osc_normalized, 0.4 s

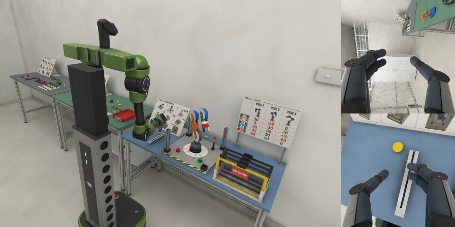R 554 -8 887, 50 23 -84, 30 -95 -9, 39, tips 0 -28 146, 12 27 147, -12 27 146. L 181 661 1175, 22 97 -7, -2 -7 -100, 49, tips 0 34 146, 12 -33 146, -12 -32 146. Base. Camera -805 -1080 1842, 75 51 -41, 58 -81 6

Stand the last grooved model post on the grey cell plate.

[0.113, -0.093, -0.091, -0.146, 0.522, -0.273, 0.39, 0.000, 0.000, 0.000, 0.000, 0.000, 0.000, 0.000, 0.000, 0.000, 0.000, 0.000, 0.000, 0.000, 0.000, 0.000, 0.22, 0.000, 0.000, 0.000, 0.000, 0.000, 0.000, 0.000, 0.000, 0.000, 0.000, 0.000, 0.000]
